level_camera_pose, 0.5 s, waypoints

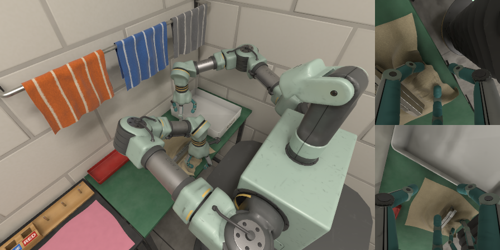R -41 694 757, 0 100 1, 78 0 -63, 84, tips 0 -50 147, 43 25 147, -43 25 146. L 32 789 521, 2 100 -2, 78 -3 -62, 55, tips 0 33 147, 32 -19 146, -32 -18 147. Base. Camera 1625, -2 72 70, 100 3 0
R490673439500600501578500437084t500500500i500500500m500500500 L508697380502600498578497438055t500500500i500500500m500500500 B500500500

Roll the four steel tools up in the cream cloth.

R490673439500600501578500437085 L509697379503600498578497438073t500508500i511494500m496497499
